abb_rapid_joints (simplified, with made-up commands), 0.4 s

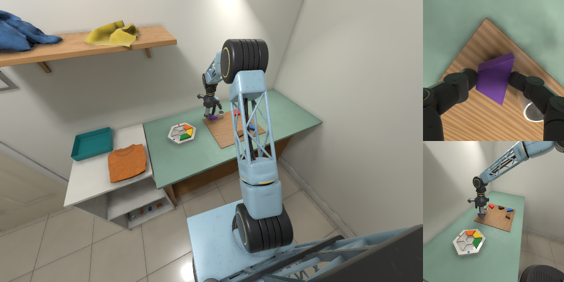R joints 8 42 4 84 -5 52 44, 826 -72 65, 3 -2 -100, 70 -71 4, 38, tips 0 -32 175, 30 109 169, 0 29 177, -30 109 169. Torso joints 353. Camera 14 180 741, 63 -20 -75, -30 -95 0
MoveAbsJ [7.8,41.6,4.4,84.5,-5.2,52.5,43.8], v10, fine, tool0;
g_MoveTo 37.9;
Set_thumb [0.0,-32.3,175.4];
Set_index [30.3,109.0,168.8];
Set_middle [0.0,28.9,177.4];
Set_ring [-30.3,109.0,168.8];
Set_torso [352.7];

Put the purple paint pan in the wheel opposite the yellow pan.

MoveAbsJ [8.5,39.1,12.9,87.7,-10.7,52.3,20.3], v200, fine, tool0;
g_MoveTo 23.0;
Set_thumb [0.0,-21.8,172.6];
Set_index [30.3,97.8,175.7];
Set_middle [0.0,12.8,173.3];
Set_ring [-30.3,97.8,175.7];
